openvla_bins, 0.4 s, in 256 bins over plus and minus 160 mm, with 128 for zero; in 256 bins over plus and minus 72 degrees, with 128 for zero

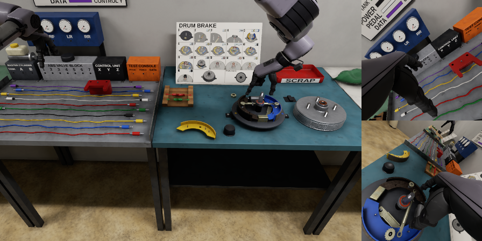R 325 -119 992, 0 78 63, -99 -9 11, 53, tips 15 2 125, 25 96 127, 5 44 73, -11 40 65, -27 38 59. L -540 -253 986, 1 78 63, -1 63 -78, 96, tips 15 12 123, 26 -105 124, 5 -106 125, -16 -106 122, -40 -102 103. Base. Camera 635, -1 -78 -63

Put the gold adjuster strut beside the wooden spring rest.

128 147 144 129 127 127 152 128 125 128 128 130 127 128 128 129 128 128 129 128 128 129 128 128 128 128 128 128 255 128 128 128 128 128 128 128 128 128 128 128 128 128 128 128 128 128 128
